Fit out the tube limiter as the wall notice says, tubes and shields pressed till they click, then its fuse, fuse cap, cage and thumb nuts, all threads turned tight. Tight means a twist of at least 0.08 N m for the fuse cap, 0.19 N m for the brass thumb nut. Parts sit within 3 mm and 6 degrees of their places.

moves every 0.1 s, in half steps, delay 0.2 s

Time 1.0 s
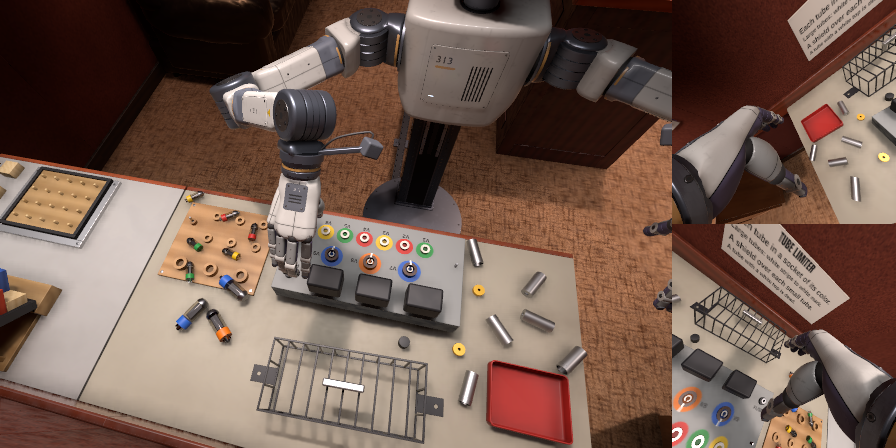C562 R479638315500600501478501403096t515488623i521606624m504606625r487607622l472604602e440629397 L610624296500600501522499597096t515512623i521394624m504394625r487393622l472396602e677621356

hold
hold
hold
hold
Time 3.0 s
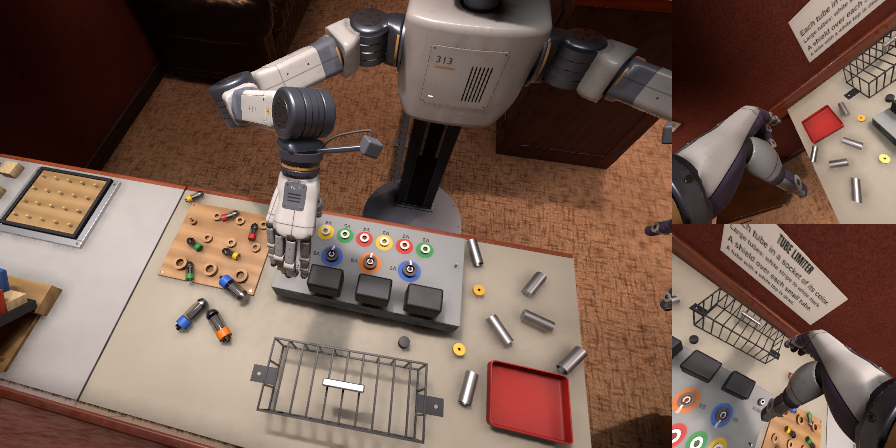C562 R480637317500600500478500403096t515488623i521606624m504606625r487607622l472604602e440629397 L611623298500600500522500597071t515512623i515394624m506457575r490459567l479461561e677621356

Ri496500500m500453485r500462496l502480507
Ri495500500m501446465r502438471l505448498
Rm502461454r503449450l507439471
Ri498500500m502484466r503477453l505462452
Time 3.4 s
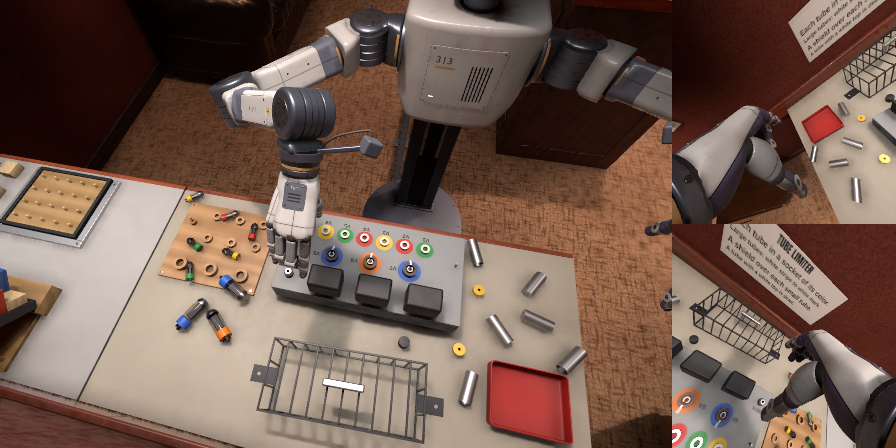C562 R480637317500600500478500403080t515488623i517606624m504559609r487563614l474577609e440629397 L611623298500600500522500597071t515512623i515394624m506457575r490460567l478461560e677621356

Rl502489465
Rr500500492l500501484
hold
R490510505t500511501i500489501r500500499l500500497 Lt500489502i500511502
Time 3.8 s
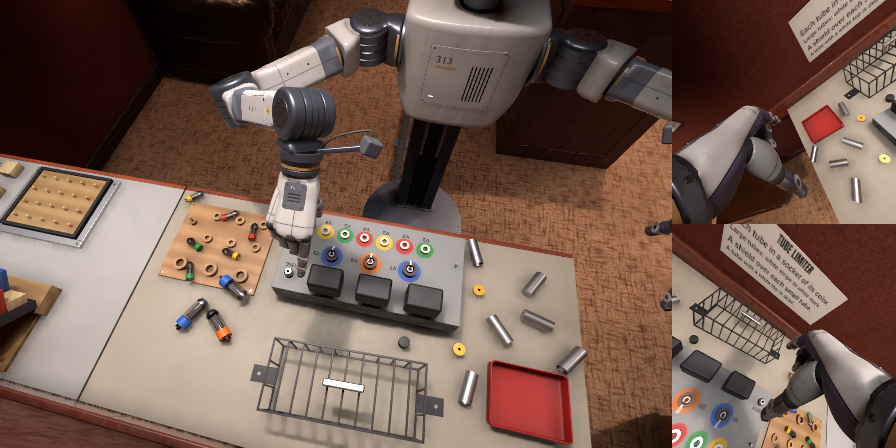C562 R480637317500600500478500403072t515488623i515605624m506543575r490540567l479539562e440629397 L611623298500600500522500597071t515512623i515394624m506457575r490460567l478461560e677621356

R472528513501502504500i500489502r500500499
R447552523503504510500t500514501i500486501 Lt500487501i500514501
R427572531505506515500t500512500i500488500 Lt500490500i500511500
R415584535508508520500t500513500i500489500 Lt500491499i500510499
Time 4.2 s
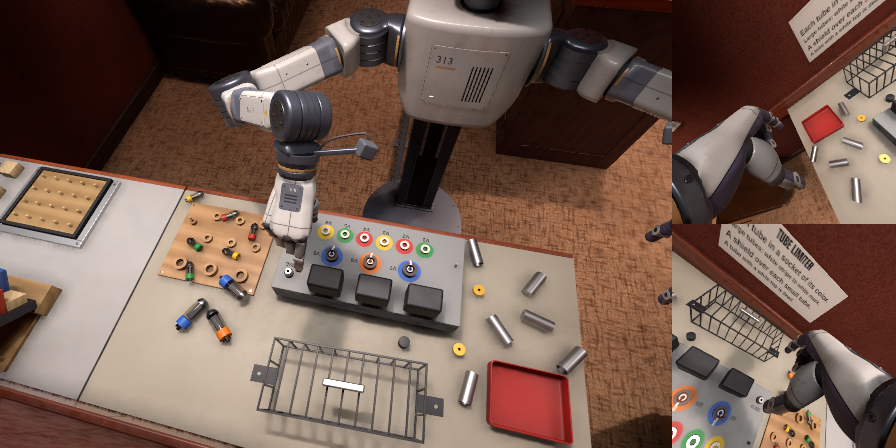C562 R475641319497600501476500403053t515500624i515593626m506543575r490540566l478539560e437632401 L611623298500600500522500597053t515500625i515407626m506457575r490460567l478461560e677621356

R412590538509510522500t500512500i500489500 Lt500491499i500510499
R412590538510512525500t500511500i500488500 Lt500490500i500511500
R412590538509512527500t500510500i500488500 Lt500490500i500505500
R412590538509512529500t500509500i500494500 Lt500497500i500504500
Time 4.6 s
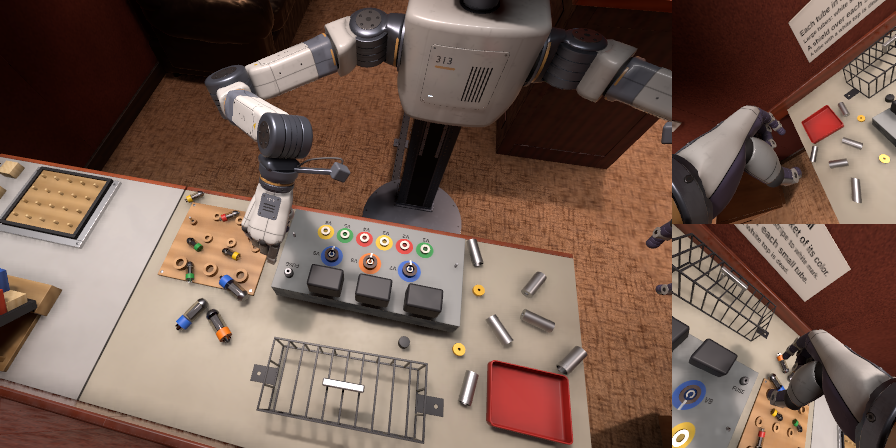C562 R458658326484598507470502405030t515515625i515577626m506543575r490540566l478539560e432637413 L611623298500600500522500597034t515488624i515422625m506457575r490460567l478461560e677621356

R412592538509512529500t500499500e485510552 Lt500498500
R412592538509512527500t500503499i500492498m500500498r500500499l501500499 Lt500501500i499500500
R412592538510510525500t500501499i500497499m500500499r499500500l501500500 Lt500496500i500504500m500500499r500500499l501500499
R417590536509510522500t500506499i500495499m500500499r500500499l500500499 Lt500497500i500501500
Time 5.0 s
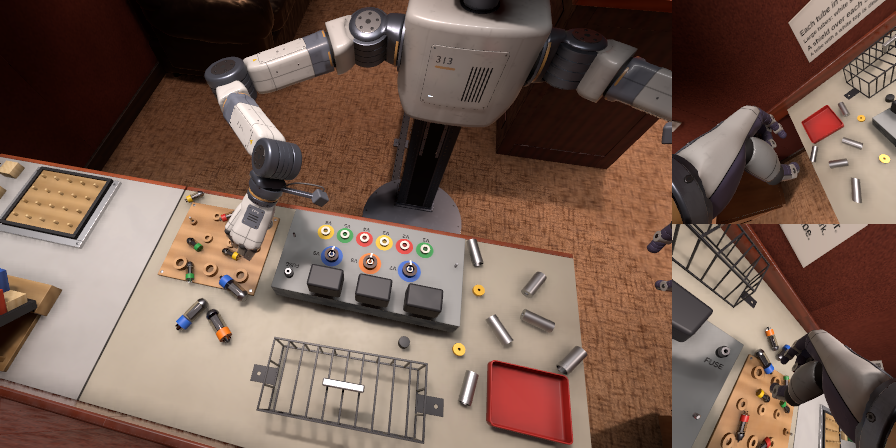C562 R440675334467593514463501407021t515521624i515569625m506543574r490540566l479539559e429639424 L611623298500600500522500597028t515484624i515425625m506457575r490460567l478461560e677621356

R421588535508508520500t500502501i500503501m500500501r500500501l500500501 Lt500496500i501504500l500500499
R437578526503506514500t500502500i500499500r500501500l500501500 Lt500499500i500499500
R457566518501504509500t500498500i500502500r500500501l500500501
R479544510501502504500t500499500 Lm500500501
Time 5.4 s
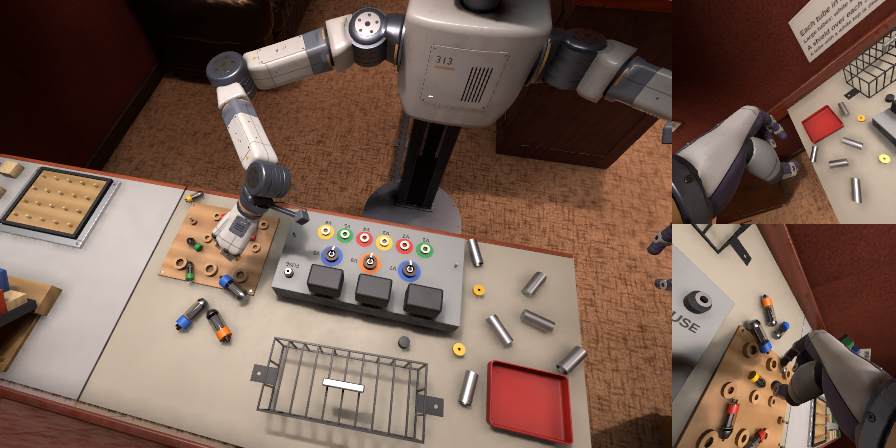C562 R425691340456587521457501409016t515525624i516568625m507543574r490540566l479539560e428642430 L611623298500600500522500597023t515480624i516428625m506457574r490460566l479461559e677621356

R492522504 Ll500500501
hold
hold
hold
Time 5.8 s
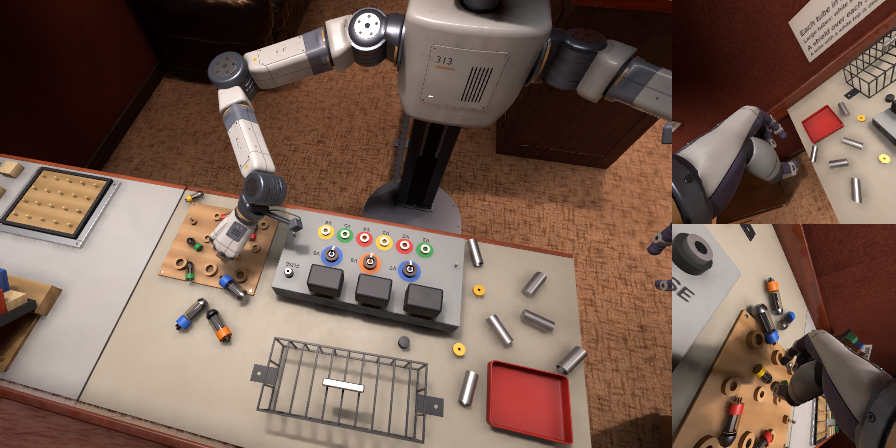C562 R422697341455587522457500410017t515524624i516568625m507543574r490540567l478539560e428644431 L611623298500600500522500597024t515480624i515426625m506457575r490460566l478461560e677621356

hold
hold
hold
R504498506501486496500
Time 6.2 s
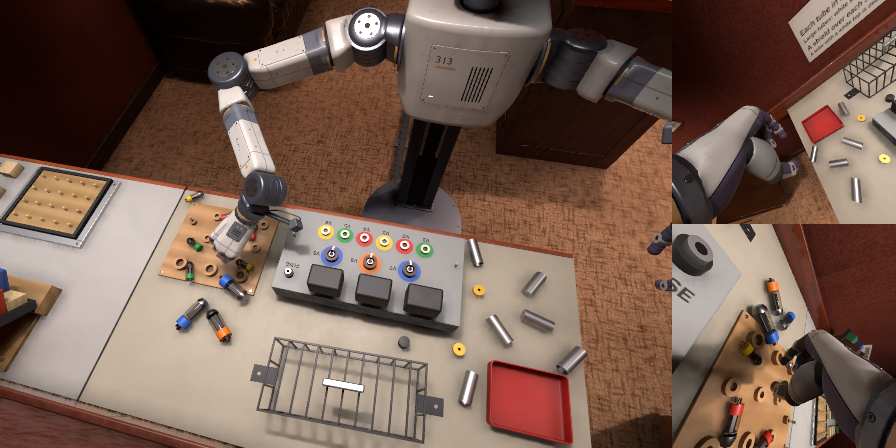C562 R422697341455587522457500410017t515524624i516568625m507543574r490540567l478539560e428644431 L611623298500600500522500597024t515480624i515426625m506457575r490460566l478461560e677621356

R506496513503470491500
R508494520507454486500
R509492522509444482500
R510492521511438481500
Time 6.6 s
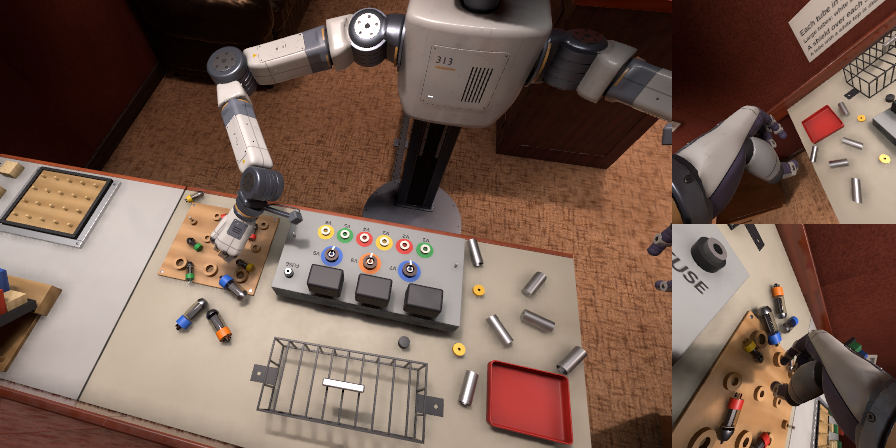C562 R423697343456588517472504404017t515524624i516569625m507543574r490540567l478539560e427641437 L611623298500600500522500597024t515480624i515426625m506457575r490460566l478461560e677621356

R508494518511436481500
R507494515509434480500
R505494517509434480500
R503494516509434480500
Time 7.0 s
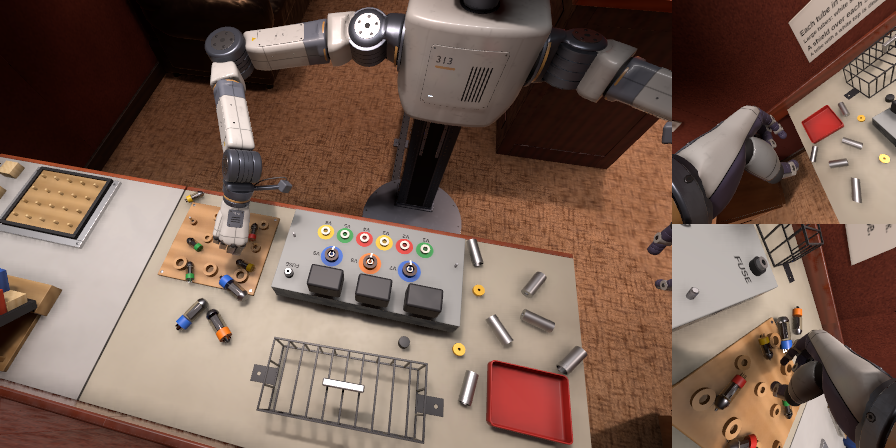C562 R425696346462592506514512402017t515524624i516569625m507543574r490540567l478539560e426636447 L611623298500600500522500597024t515480624i515426625m506457575r490460566l478461560e677621356

R505494515509436480500
R506496513509436480500
R506496513511434481500
R508498514511434481500
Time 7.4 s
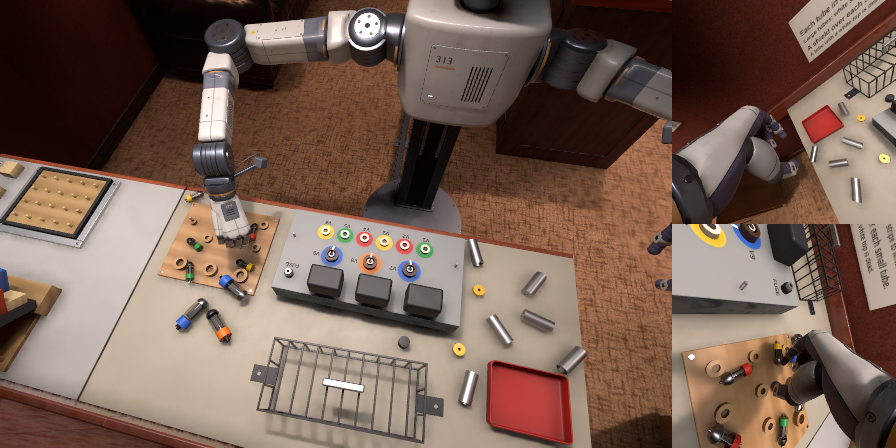C562 R427694349473596499554514417017t515524624i516569625m507543574r490540567l478539560e426635449 L611623298500600500522500597024t515480624i515426625m506457575r490460566l478461560e677621356

R508496514511434481500e501512458
R507496515509436480500e502514454
R507496515509436480500e504516444
R506500517511438481500e506516443
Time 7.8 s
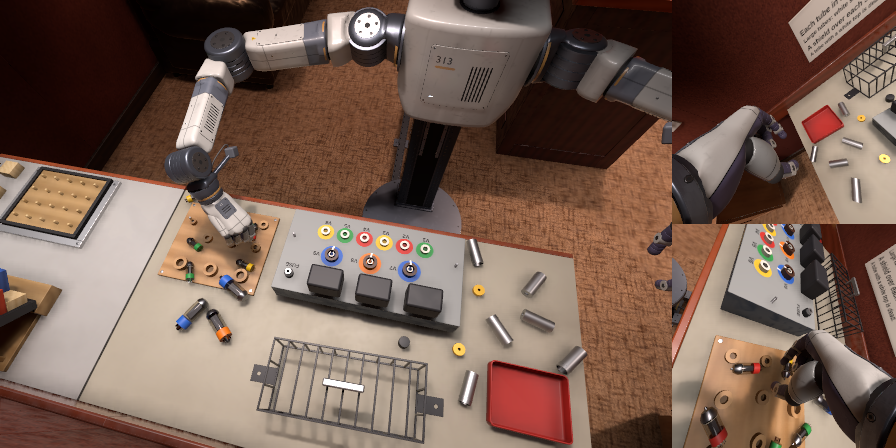C562 R428694351487599497585509449017t515524624i516569625m507543574r490540567l478539560e426637442 L611623298500600500522500597024t515480624i515426625m506457575r490460566l478461560e677621356

R507502515511442483500
R506512513509458488500
R507520511505474493500
R504520508
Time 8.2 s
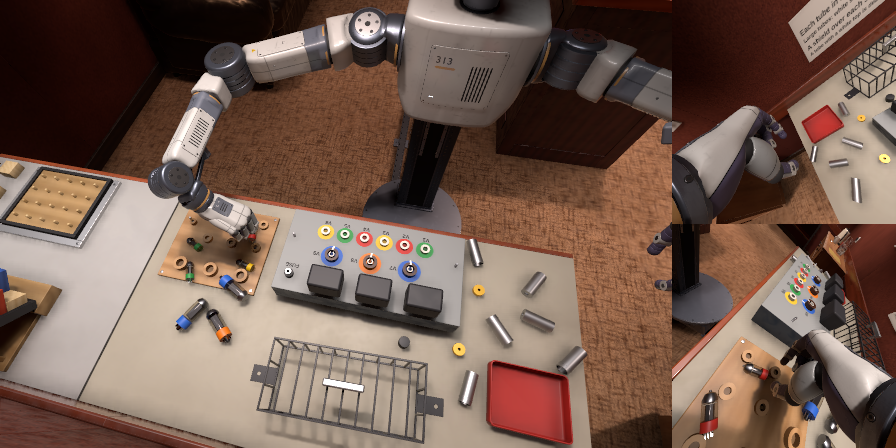C562 R430694354499600500599501483017t515524624i516569625m507543574r490540567l478539560e427640432 L611623298500600500522500597024t515480624i515426625m506457575r490460566l478461560e677621356

hold
hold
hold
hold
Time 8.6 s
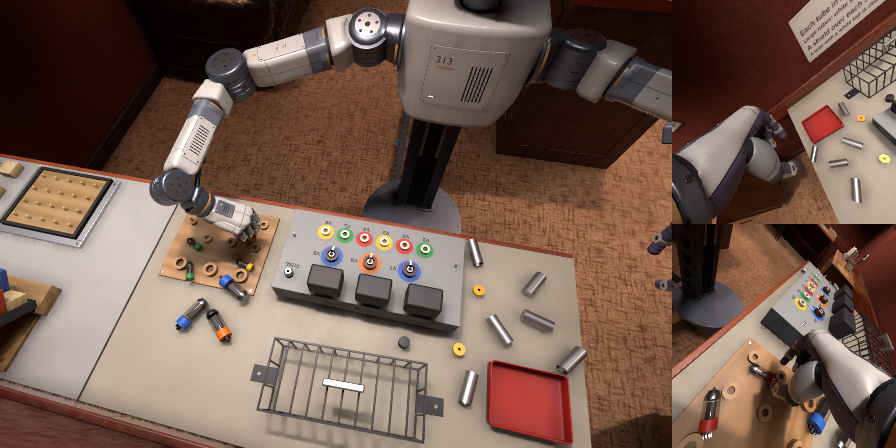C562 R431697356500600501599500488017t515524624i516569625m507543574r490540567l478539560e427641431 L611623298500600500522500597024t515480624i515426625m506457575r490460566l478461560e677621356

R500516500500498500500
R502532501
R502546501500496500500
R500548500
R500542500
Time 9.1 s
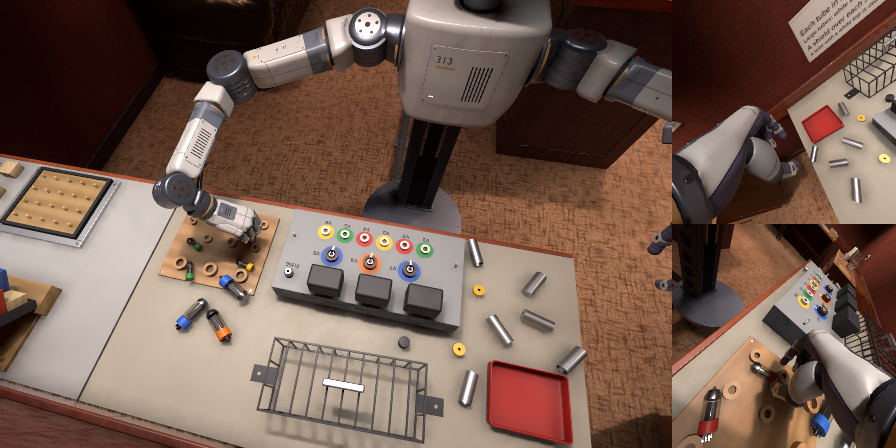C562 R431702356500600501599500489017t515524624i516569625m507543574r490540567l478539560e428643430 L611623298500600500522500597024t515480624i515426625m506457575r490460566l478461560e677621356

R502532501
R502518501
hold
hold
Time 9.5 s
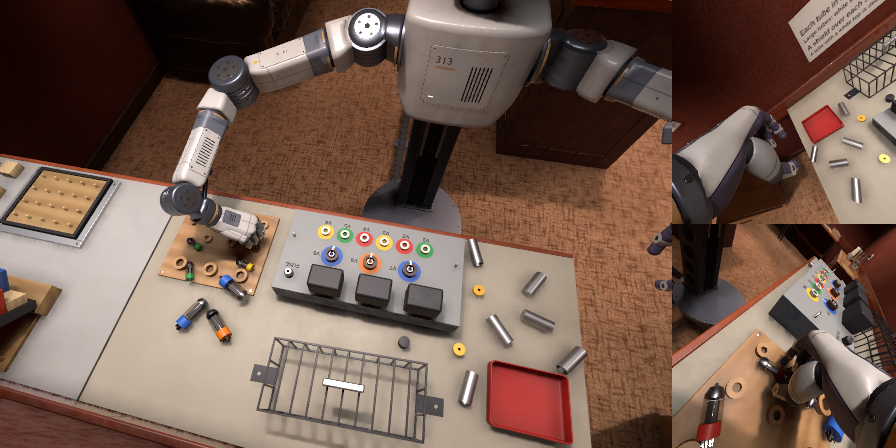C562 R431708356500600501599500490017t515524624i516569625m507543574r490540567l478539560e428645429 L611623298500600500522500597024t515480624i515426625m506457575r490460566l478461560e677621356

hold
Rt500505500i500497500 Lt500499500i500501500
hold
Rt500505500
Rt500504500i500497500
Rt500504500
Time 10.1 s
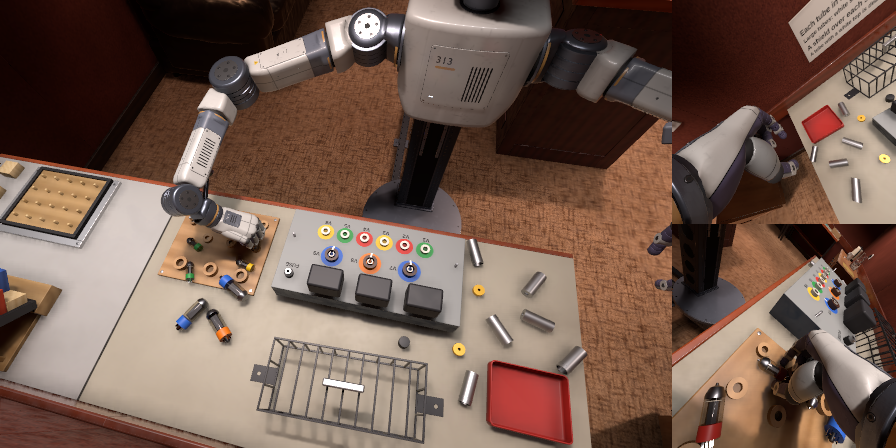C562 R431708356500600501599500490012t515528624i516566625m507543574r490540567l478539560e428645429 L611623298500600500522500597023t515480624i515427625m506457575r490460566l478461560e677621356

Rt500504500i500497500
Rt500500499i500501500
Rt500504499i500496499m500500499r500500499l501500499
Rt501508498i501492498m500500497r500500497l501500497
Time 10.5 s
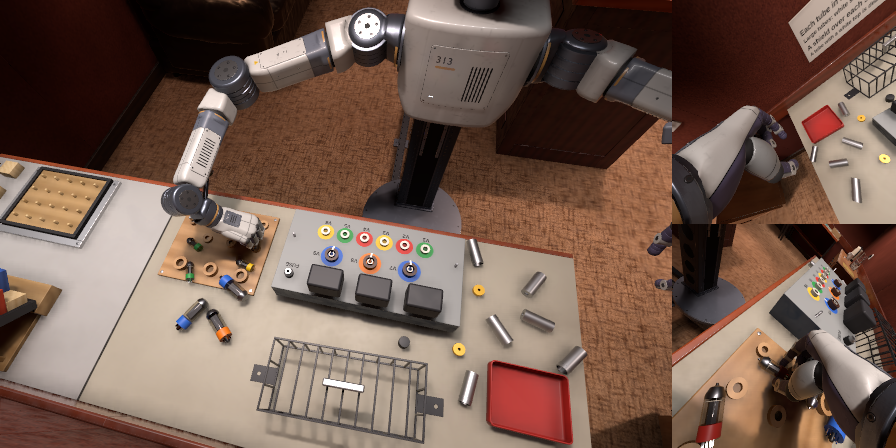C562 R431708356500600501599500490008t515531625i516565625m507543574r490540567l478539560e428645429 L611623298500600500522500597022t515479624i515427625m506457575r490460566l478461560e677621356

Rt501510497i501490497
R503484497500502500500m500500497r500500497l501500497 L486504503499502502500
R513456494503506499500t500510497i501490497m500500497r500500497l501500497 L460510511498504506500
R537428481508518495500m500500497r500500497 L425518519497510509500
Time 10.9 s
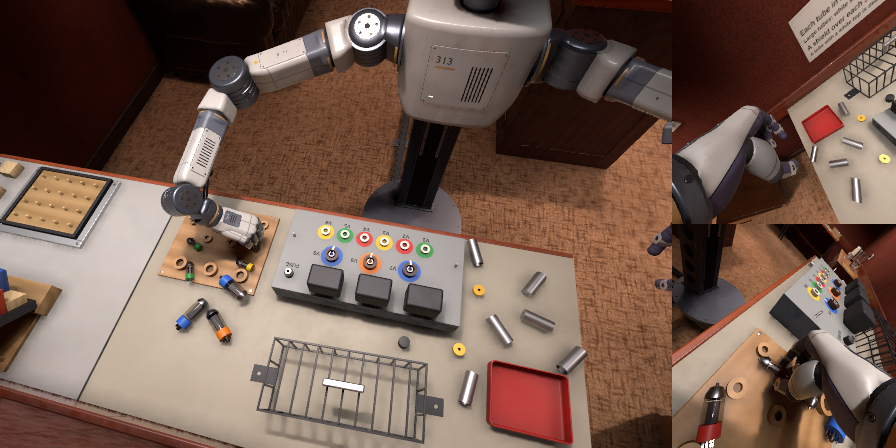C562 R431708356500600501599500490006t515532624i516564625m507543571r490540564l479539557e428645429 L611623298500600500522500597022t515479624i515427625m506457575r490460566l478461560e677621356

R569418463517534487500m500500497r500500497l500500498 L397524524496516516500
R591420450524550481500m500500497r500500497l500500498 L379528528494520521500
R596430448528560476500e502488484 L373530528493524525500e467524475
R590440452528562476500m500500497r500501498l500501498e500488489 L372532530492526527500e469528474
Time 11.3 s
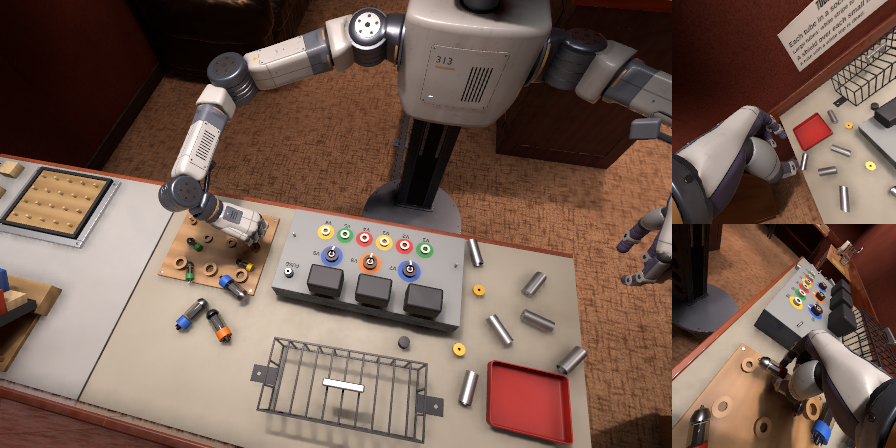C562 R440695351506600508597496475006t515532624i515563625m507543568r490540560l479539554e428642428 L595627302493600498529504595022t515479624i515427625m506457575r490460566l478461560e672624352

R586446457530564475500e500490494 L373532532492528529500e468534476
R583452458530564475500e499496496 L373532532493530531500e463546478
R579454459530564477500m500501498r499501499l500501499e500492500 L375530529492530533500e460548475
R578456461530562477500e498488499 L375532529490530533500
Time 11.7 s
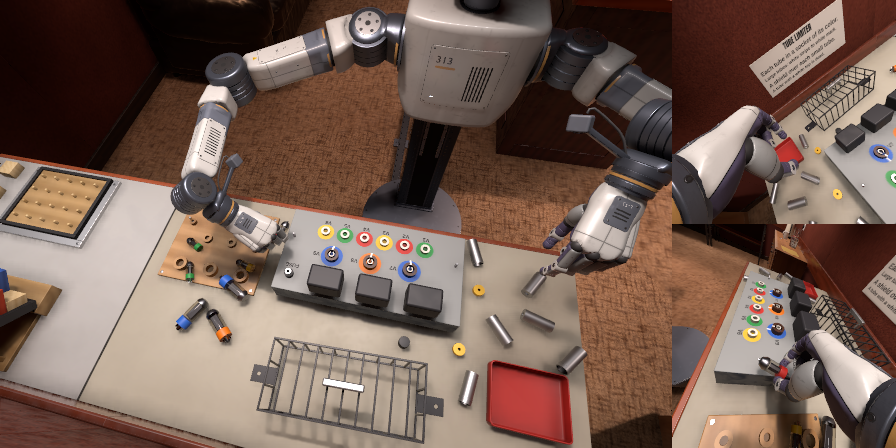C562 R458684343526594520578492437006t515532624i515563625m507544564r491540558l479540552e428640426 L570633307475597496544515589022t515479624i515427625m506457575r490460566l478461560e665630347

R578452461528564476500 L374534531490530533500
R580452461528564476500t501510498m500501500r500501499l500501499 L374534531491528531500
R585450461528564476500 L375534529492526527500
R590448456530562477500 L375532527493524525500
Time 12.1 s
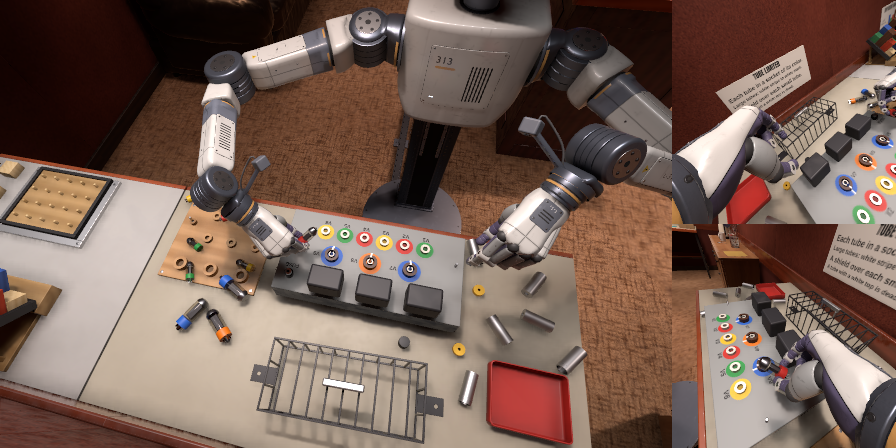C562 R474675335549584522545497411007t515532624i515563625m507545563r490541557l478541551e428638426 L546638313455589498556530577022t515479624i515427625m506457575r490460566l478461560e655640342

R597446455528560476500 L382532527494520521500
R590448456524550481500 L398532522496514518500e431538490
R574458467516536487500 L424528517496508511500e444528495
R548470479510522491500 L454520511498504506500
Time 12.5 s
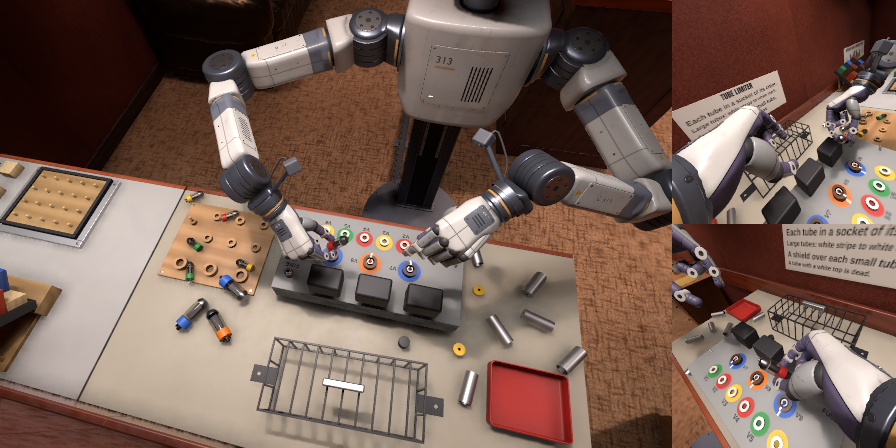C562 R492664327568572513507511401007t515532624i515563625m507545563r490542556l478542551e429635421 L522644319442581502561542567022t515479624i515427625m506457575r490460566l478461560e640650339

R525486490 L478512507
R505496498
L500500500
hold
